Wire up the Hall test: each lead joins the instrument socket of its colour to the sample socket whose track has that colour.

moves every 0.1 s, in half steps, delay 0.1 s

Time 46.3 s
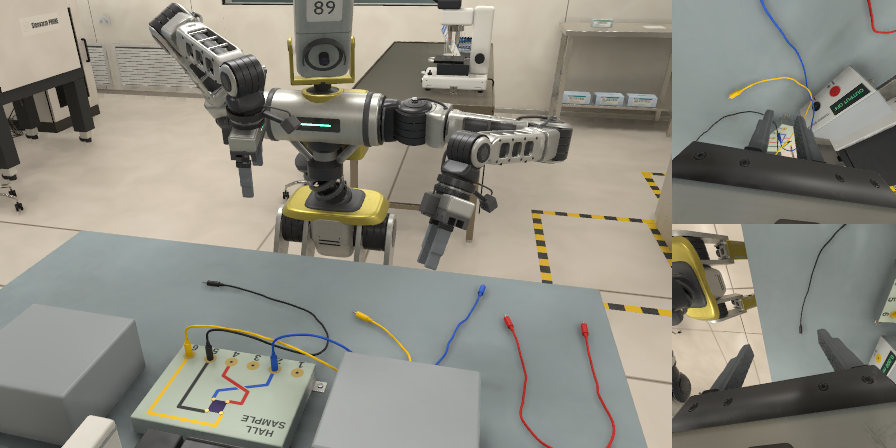C527 R456606500495596528484526405090e417541542 L540632464465587466524473407030e610596532

R476584518512590535480e473546466 L582508545532464512500
R476582518510588539500e474550467 L553508528521478506500
R477578520511582540487e475554469 L529504515511488504500
R480568517509572537500e479550473 L511502506
R485556513506558532497e484542479
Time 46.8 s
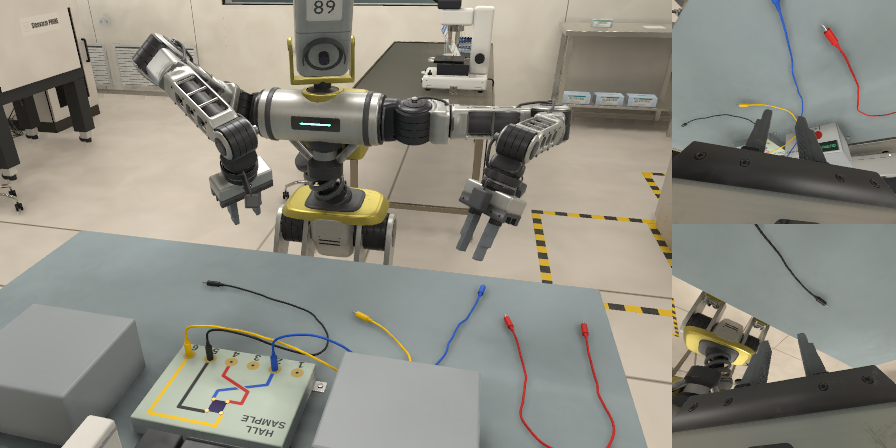C527 R449629506493590544412516454037e409554533 L559633474464590477552499414034e616593548

R491536508503536521500e489528488
R495518504502518511500e495516494 L502500499502500499500
R498506501501508504500e496508498
hold
hold
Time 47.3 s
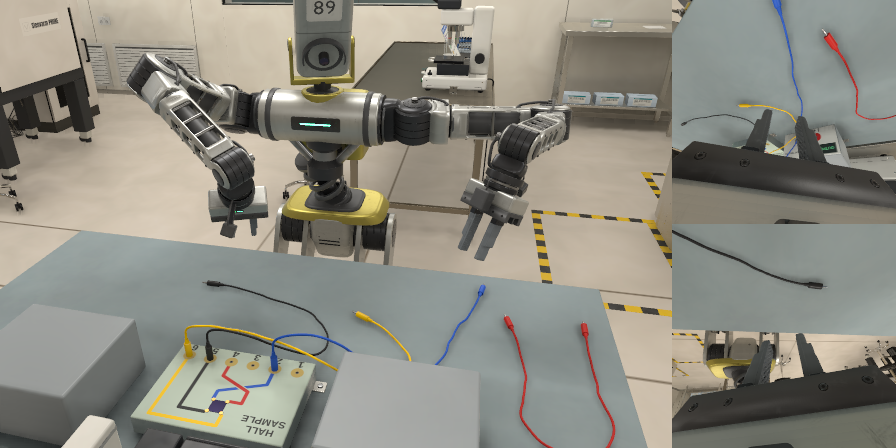C527 R447638508492586550401500485034e407562529 L560633474464591478552500415034e616594548

hold
B500500503
B500500511
B500500523
B500500535
B500500546
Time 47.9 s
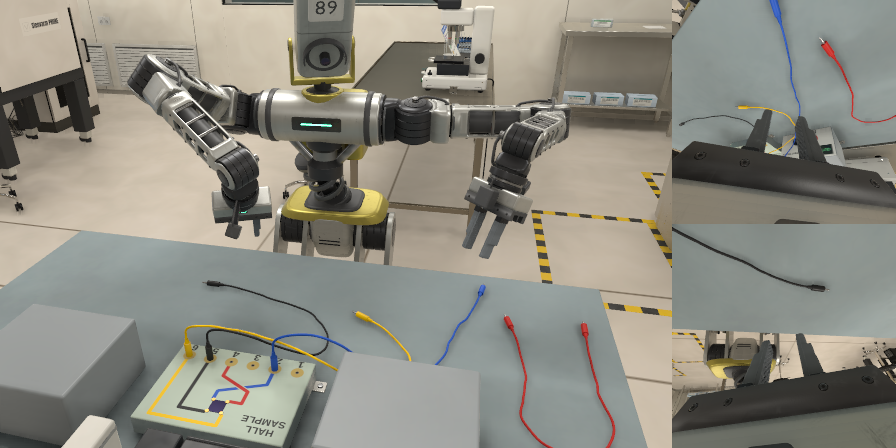C527 R450638506491587549402500481034e409562527 L563633477465591477555500416034e617594552

L501500502 B500500556
R503500500 B500500564
L501500502 B500500569
B500500573
L501500502 B500500575
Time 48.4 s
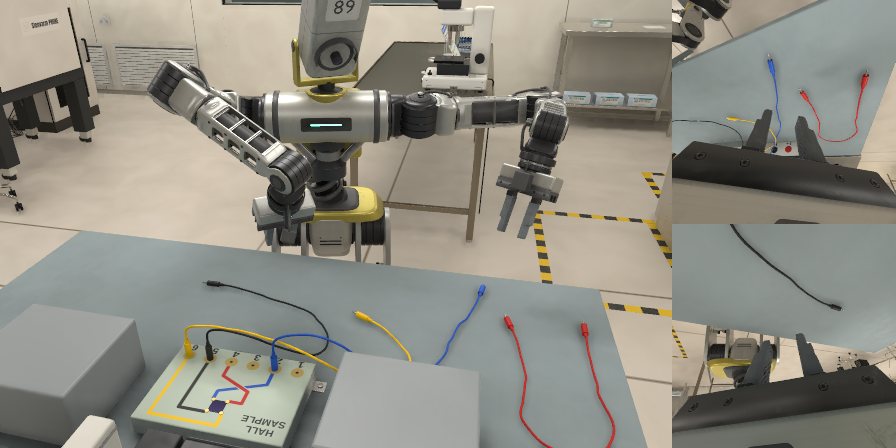C527 R469638499480587546408500460034e425562510 L587633496471591470572500431034e622594581

B500500575
B500500573
B500500569
B500500562
B500500554
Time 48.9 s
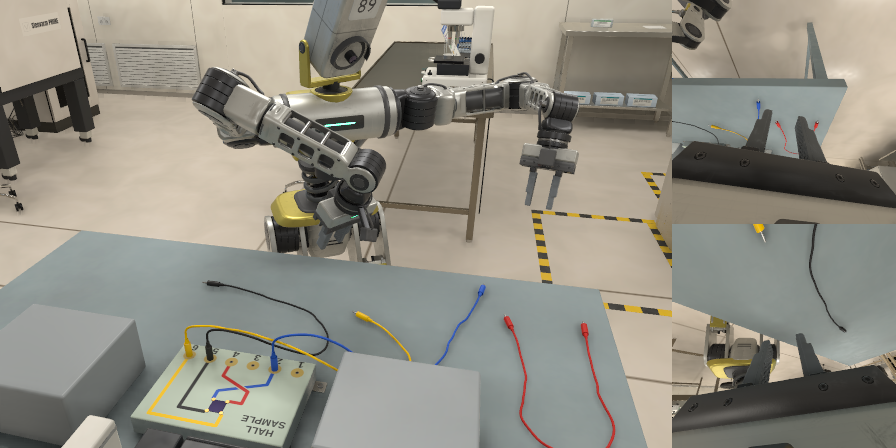C527 R495638496468586538423500436034e449562494 L609633526481591463589500454034e619594618

L499500498 B500500545
B500500535
R499500498 B500500524
L500500497 B500500511
R497500500 L499500496
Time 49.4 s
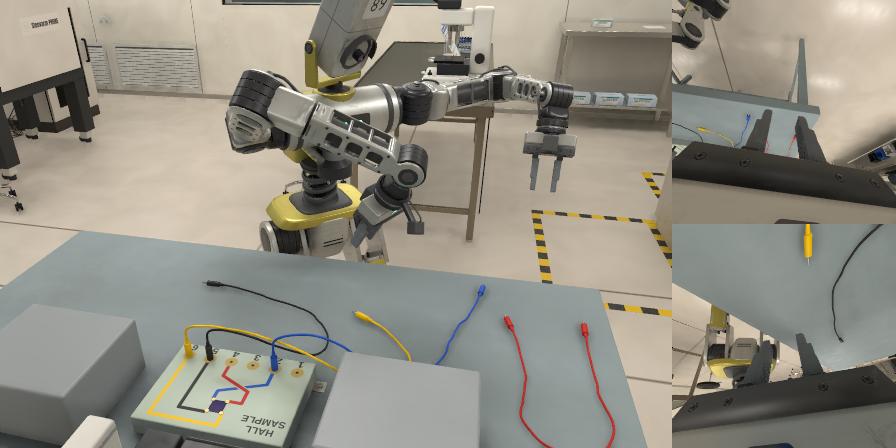C527 R510638498462586533435500424034e465562488 L617633546487591460595500468034e612594638

hold
hold
hold
R502504493
R503508482
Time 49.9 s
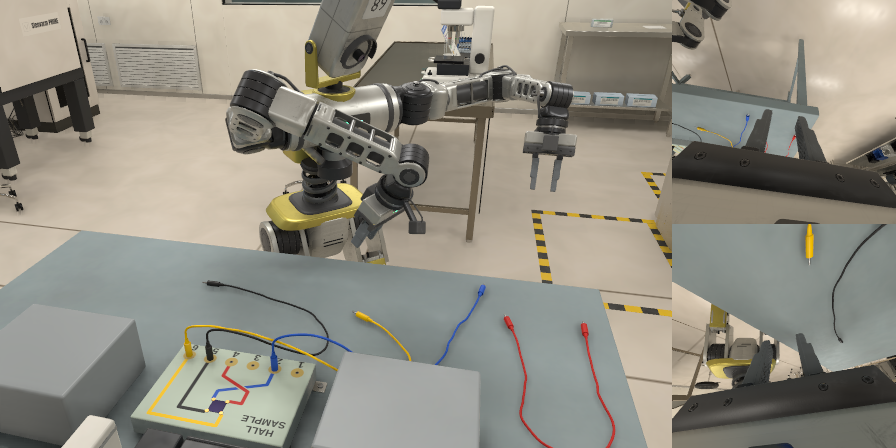C527 R510638498462587533435500424034e465562488 L617633545487591460595500469034e613594638

R508520461
R513532438
R515544420e521560482
R514554413e527572482
R509562428
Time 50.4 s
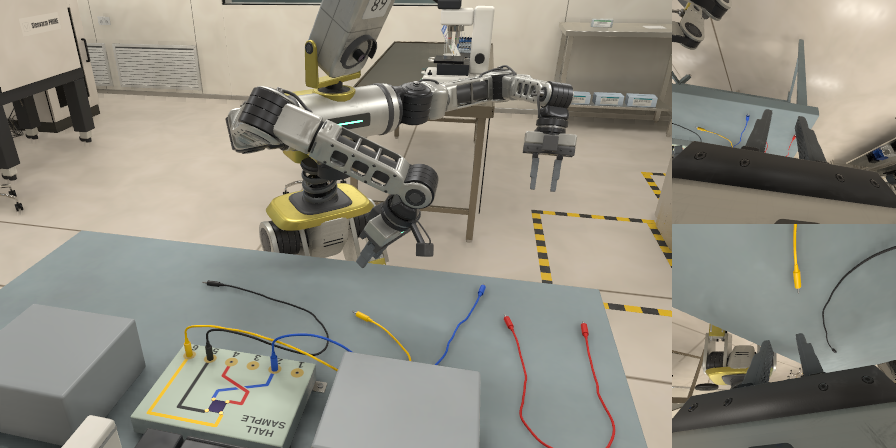C527 R512645485462586533435500424034e469571485 L617633545487591460595500469034e613594638

R502564451
R496558474499502498500
R493548492
R494532502e493524492
R497516503e492518494
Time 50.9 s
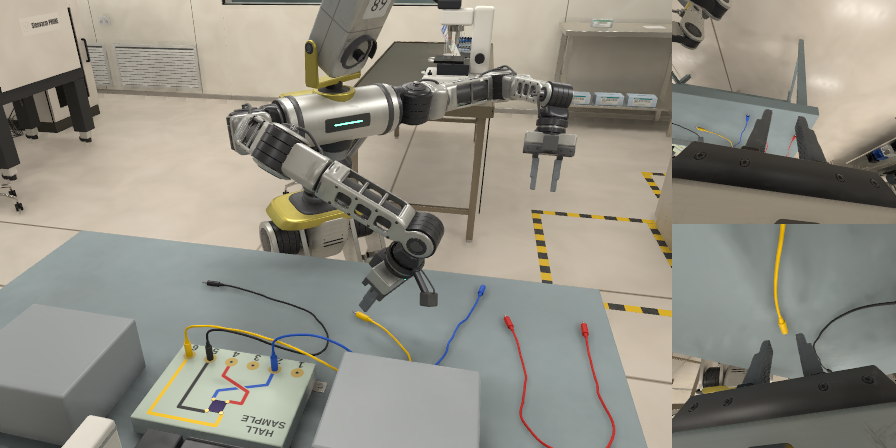C527 R513660473463587534434501425034e473584483 L617633545487591460595500469034e613594638

R498506501e495508497
Re499502498
hold
R500500500
hold
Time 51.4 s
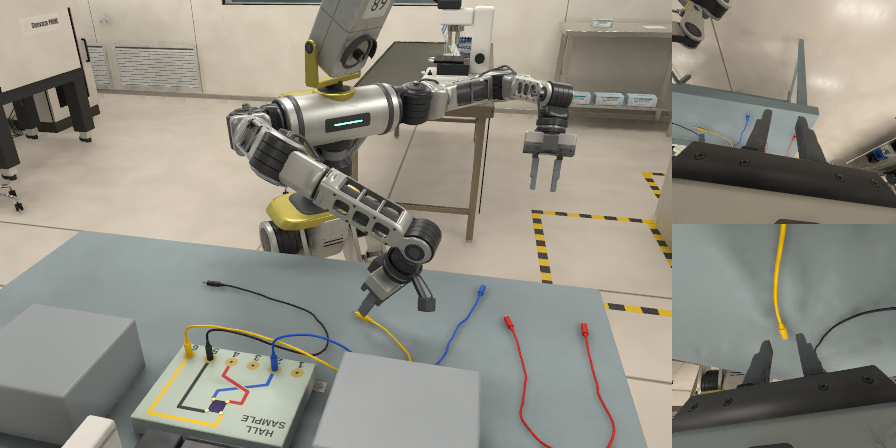C527 R512663474463587533434500425034e472587482 L617633545487591460595500469034e613594638

hold
R495508504500500500497
R492518507500500500492
R489528509
R488532511500502500500
R491526508
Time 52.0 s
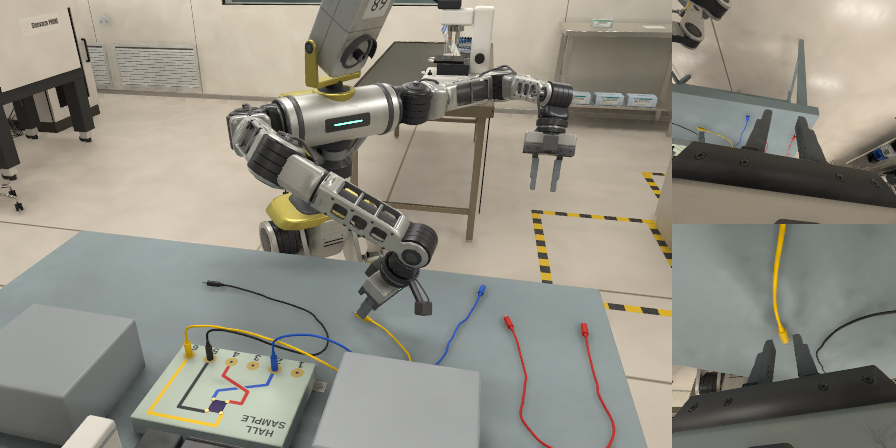C527 R511666475463587533434500425026e471588482 L617633545487591460595500469034e612594638

R495516504
hold
R500502500
R500500500500500500474
hold
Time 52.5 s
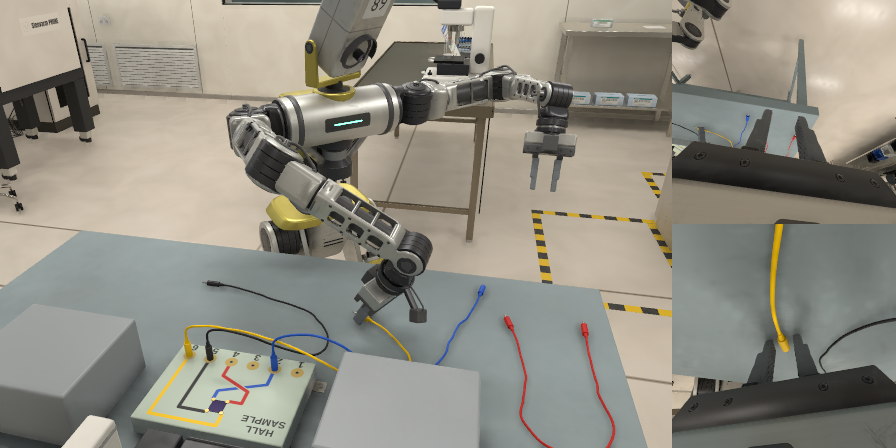C527 R509670476463587534433500426026e470590481 L617633545487591460595500469034e612594638

hold
hold
hold
hold
R502494499
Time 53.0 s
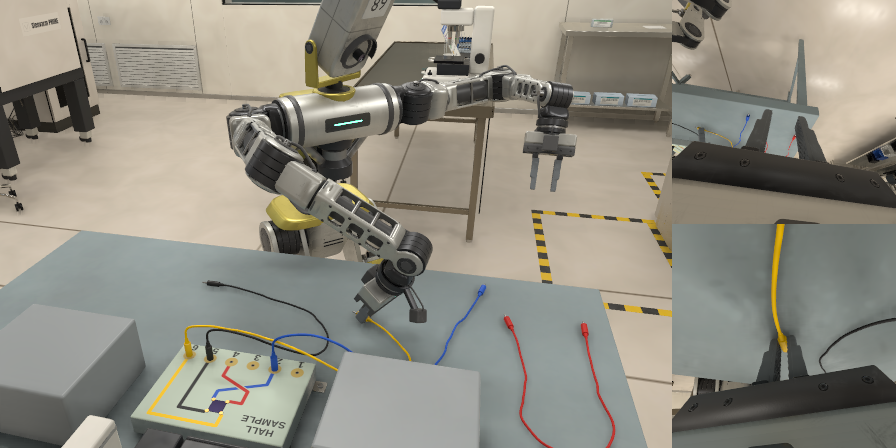C527 R509670476463587534433500426011e470590481 L617633545487591460595500469034e612594638

R500484500
R500464500500498500500
R497442500499494498500
R490418498499484493500
R479402497499474490500
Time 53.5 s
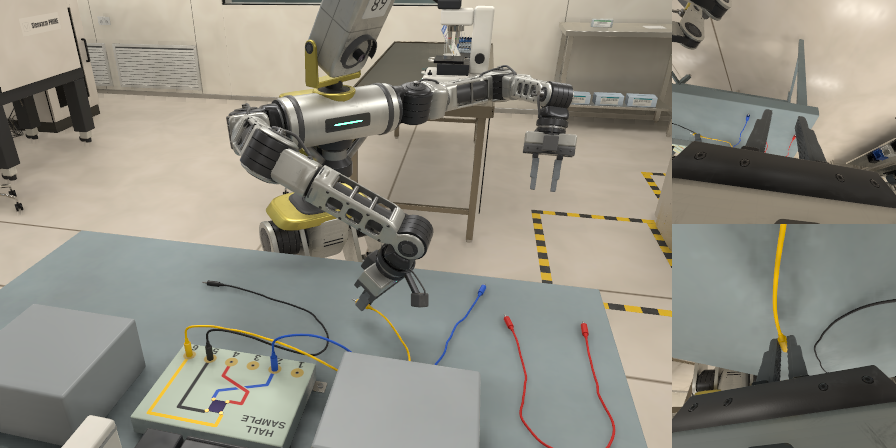C527 R509660476463587531436501423011e468585481 L617633545487591460595500469034e613594638

R462396496498462486500
R445398495498454483500
R424414495498452486500e400440516
R404438496498450489500
R387464495496448490500
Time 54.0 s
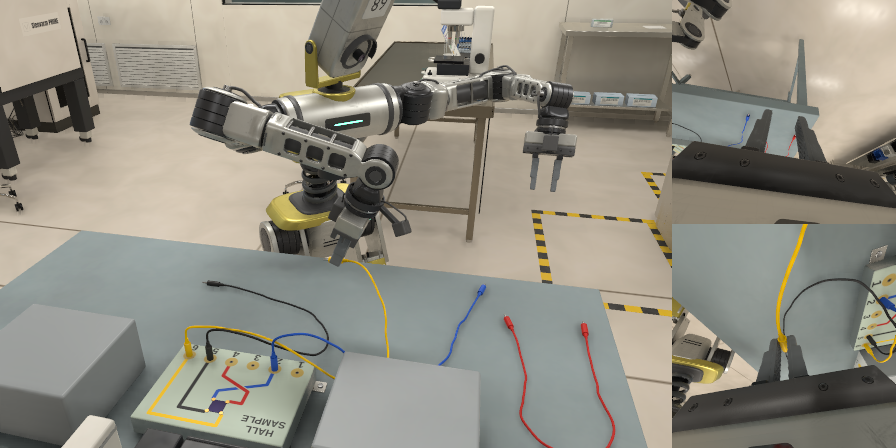C527 R494634475467593515472505404011e448567483 L617633545487591460595500469034e613594638

R374484496496448490500
R367496497496448493500
R364502497495446494500e353540560
R363502495493446498500
R366500495493448501500
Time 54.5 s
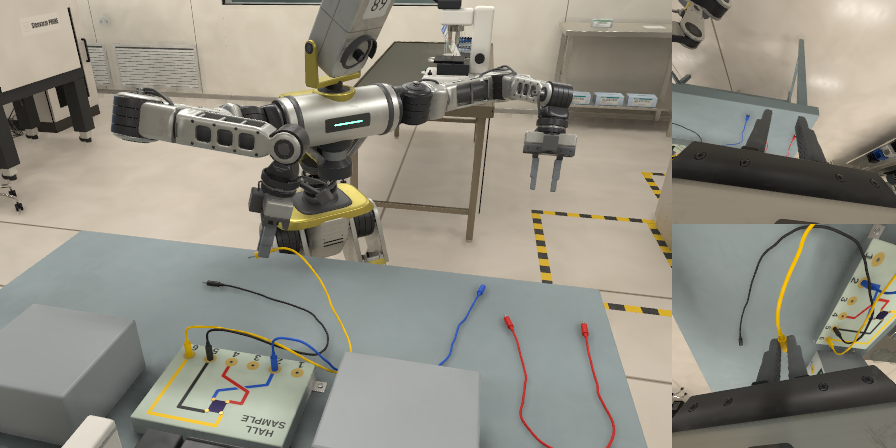C527 R458631474473596494523500403011e408570494 L617633545487591460595500469034e612594638

R368500495494448502500
R371504496493448504500
R373510497491450505500e436634615
R375520497491450508500e455604627
R385544497491450511500e465562639
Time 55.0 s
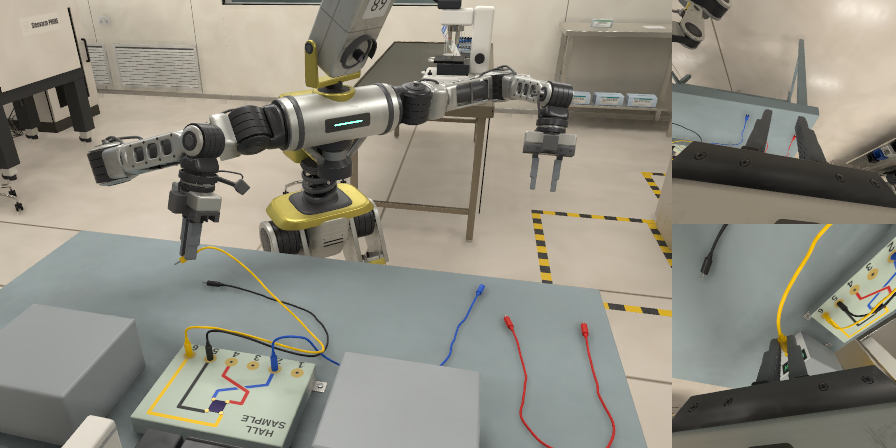C527 R423632473480595474567494426011e380603522 L617633545487591460595500469034e612594638

R401566493489450512500e478542642
R419582489488450513500e495532622
R436592482488452513500e504522595
R451584466489462512500e504510553
R462566451491472511500e501500510
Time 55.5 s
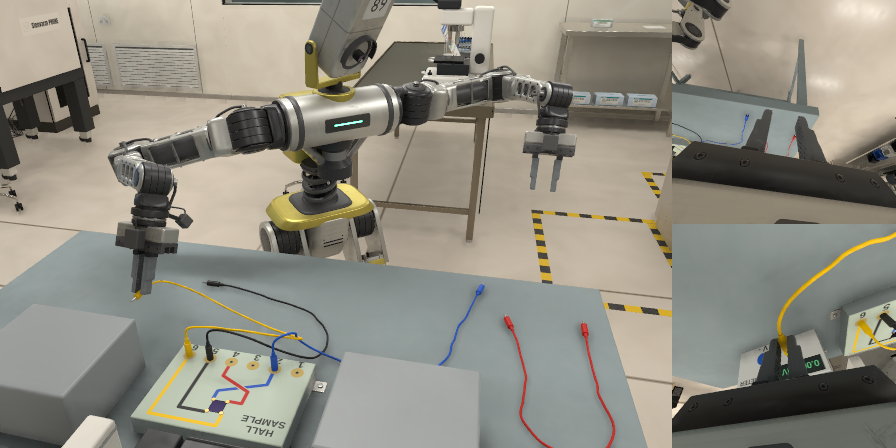C527 R401652470486589456593497464011e376615556 L617633545487591460595500469034e613594638

R472546447495482507500e497492479
R482530449498492504500e495492467
R490516464
R494508481
R496502493500500500500
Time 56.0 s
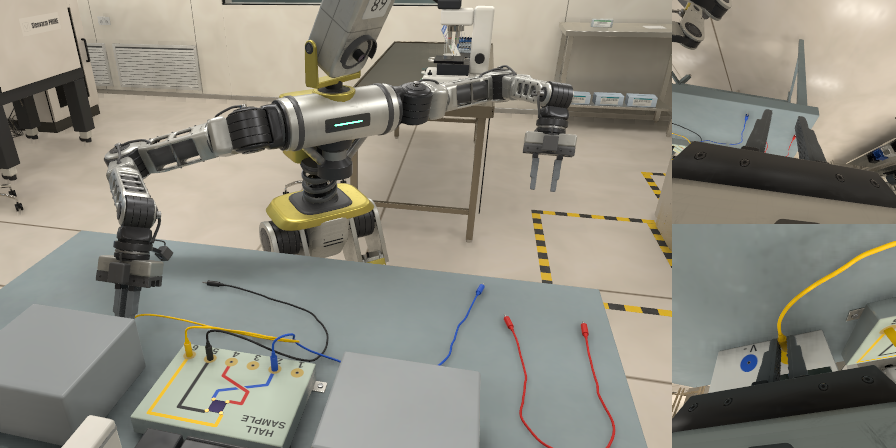C527 R396661458487587452597500475011e376614552 L617633545487591460595500469034e613594638

R500500497
hold
R500502500
hold
hold
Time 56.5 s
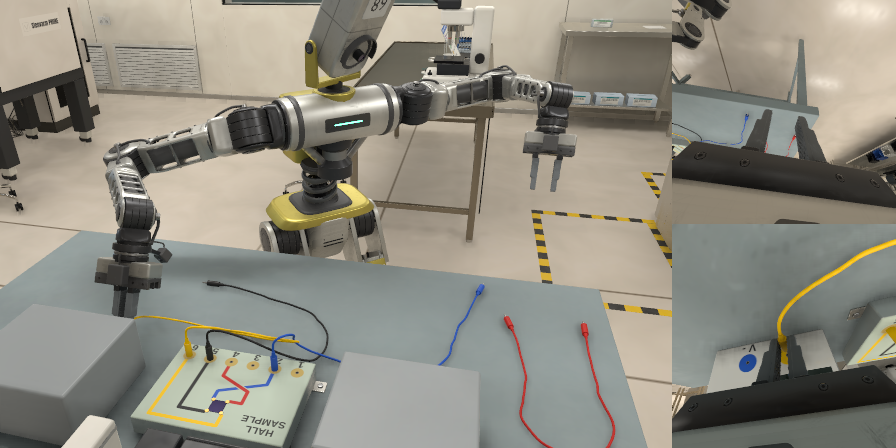C527 R396662457487587452597500475011e375614551 L617633545487591460595500469034e613594638

hold
R496500493
R494500487
R495500486
R495500486
R497500487
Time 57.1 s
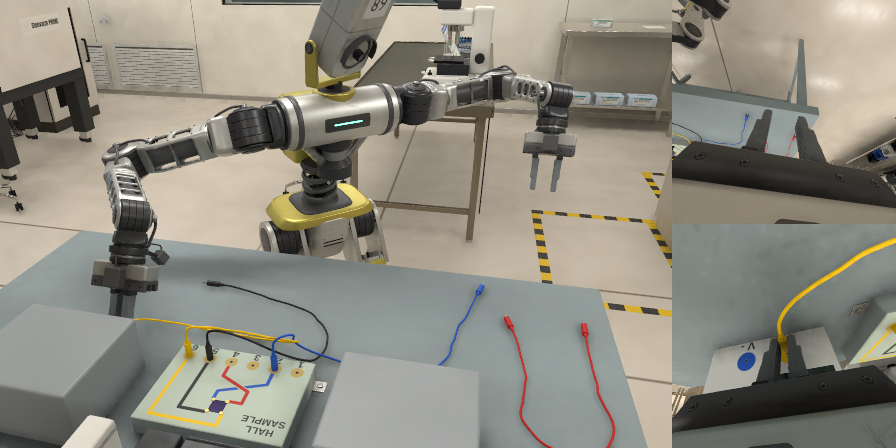C527 R395662455487587452597500475011e375613549 L617633545487591460595500469034e613594638

R495500488
hold
hold
R497500497
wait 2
R496498493497500500500
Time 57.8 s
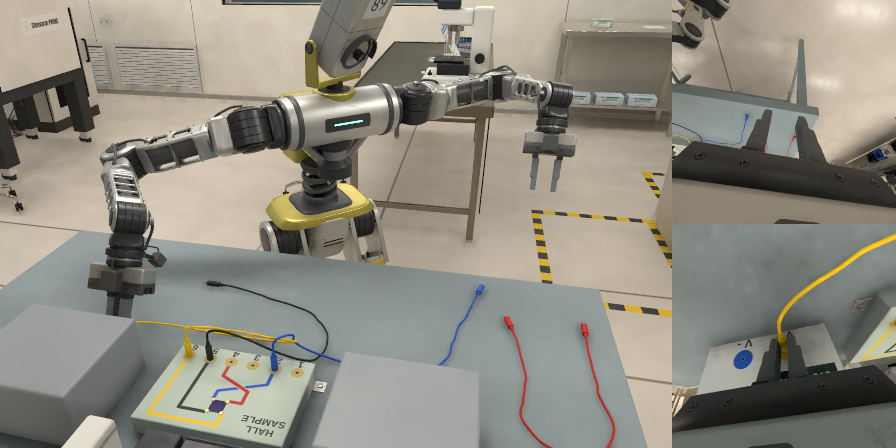C527 R394662453488587452597500476011e375613547 L617633545487591460595500469034e613594638

R494498487496500501500
R494498484494500502500
R494496481e502506493
R493496480
R493496480493500501500
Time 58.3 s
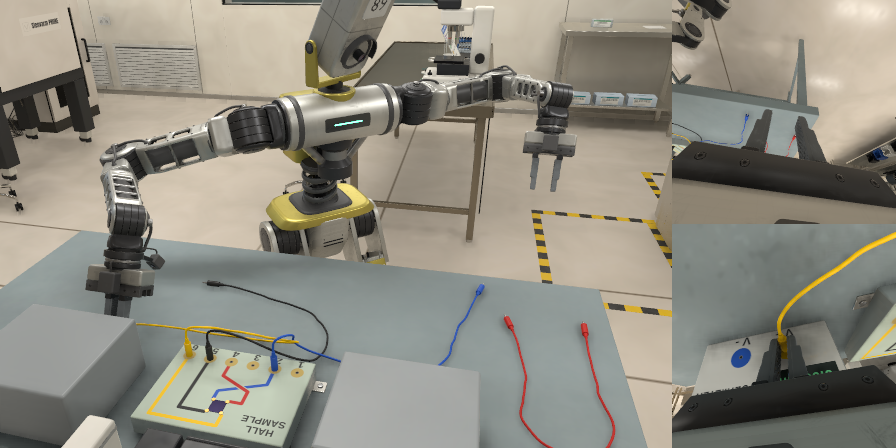C527 R394662451488587452597500476011e375613546 L617633546487591460595500469034e613594638

R493496477
hold
R495496486496502501500
R496498493498502501500
R497500497498500501500
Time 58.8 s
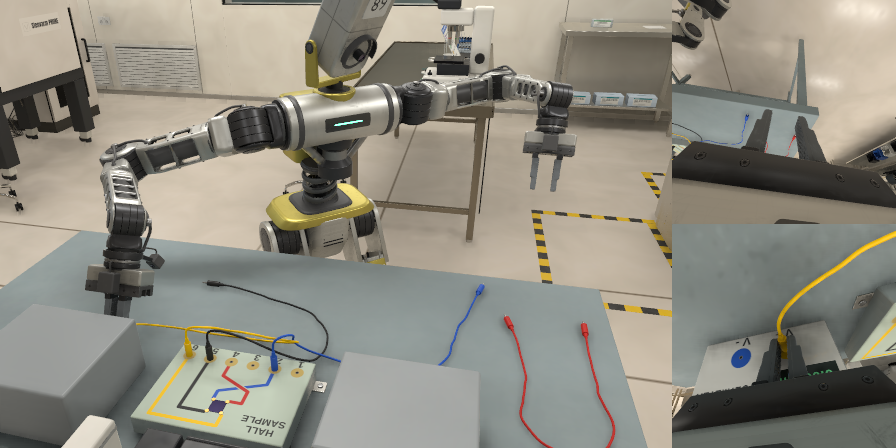C527 R394662451488587452597500476011e375613545 L617633546487591460595500469034e613594638

R499500498500500500510
R499500498
hold
hold
hold
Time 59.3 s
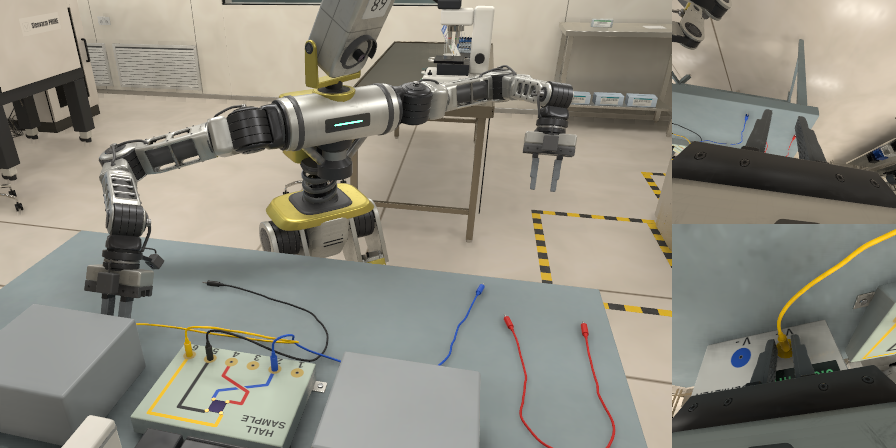C527 R394662451488587452597500476021e375613545 L617633545487591460595500469034e612594638

hold
R501496504
R501488507
R503474513
R507458520500502500500e500506516
R514436531502506496500e502508511
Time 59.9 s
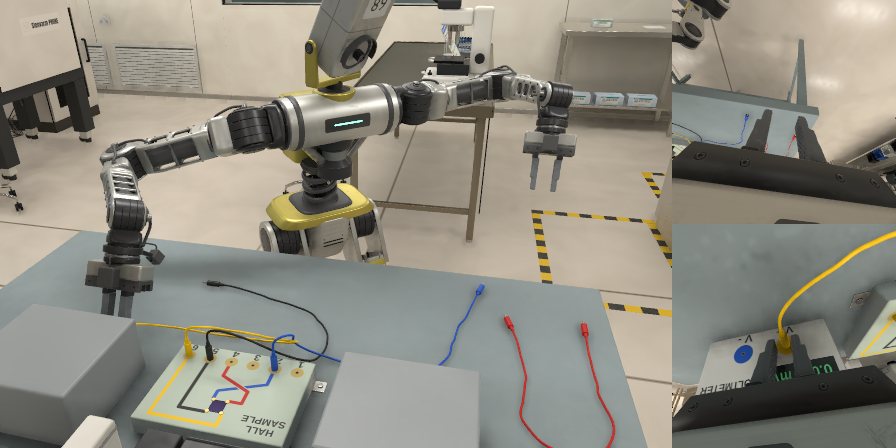C527 R394659453488587452597500476021e375613547 L617633545487591460595500469034e613594638

R522420534502514490500e501504504
R540412534505526482500e501498480
R559414528509538476500e500486455
R582432524512550471500e502476435
R603454521512556468500e507464422
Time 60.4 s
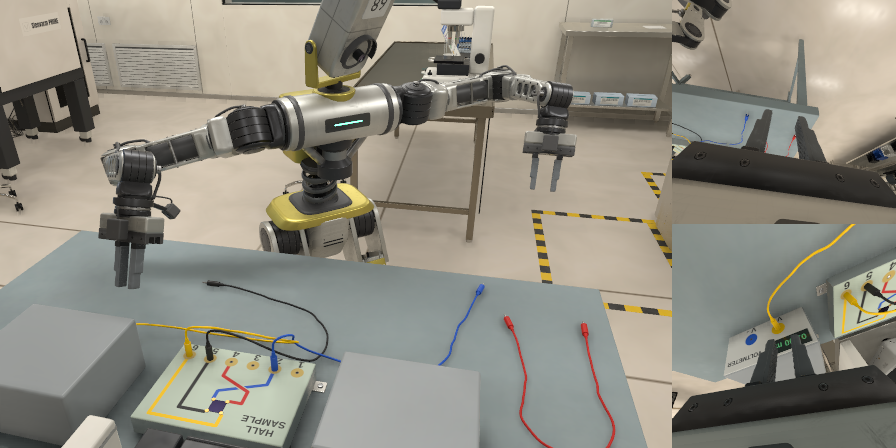C527 R403638461490590457590489457021e376613544 L617633545487591460595500469034e613594638

R618476522513558470500e511454419
R626492523515560471500e518446415
R632500523516562473500e530438407
R635502523517562474500
R635502523519562476500
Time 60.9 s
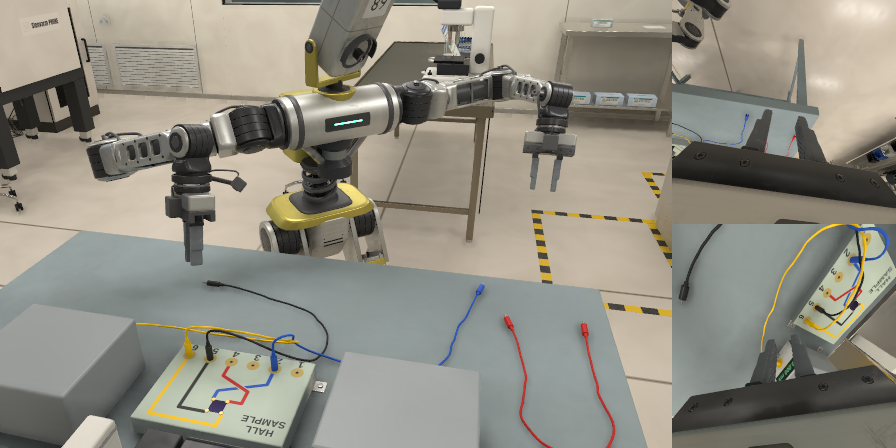C527 R435631468496596473548478415021e380599521 L617633545487591460595500469034e613593638

R633500525518562479500
R635500523518564481500
R635502523520564483500
R635502523521564484500e600448432
R635500523522564486503e603454442
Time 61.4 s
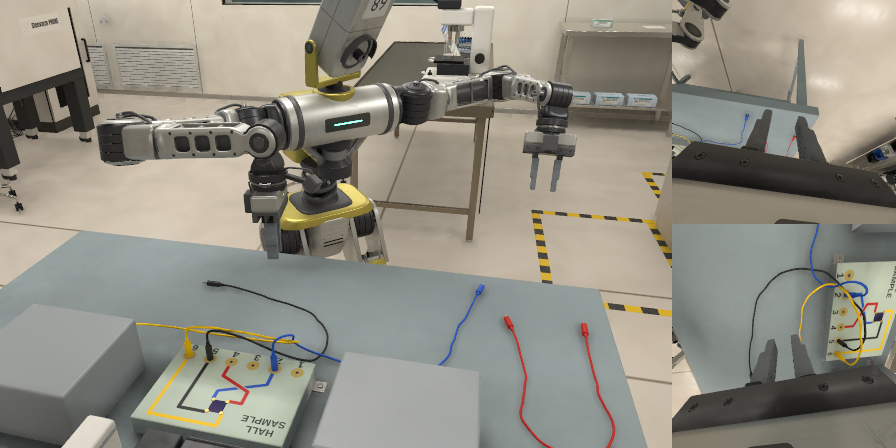C527 R472631474503599490488491401021e400582497 L617633545487591460595500469034e612594638

R636498522522564489500e610464449
R636500522523564490500e615476458
R636500522523564493500e616484468
R636500522523564496503e618490477
R636500522526564499500e620494485
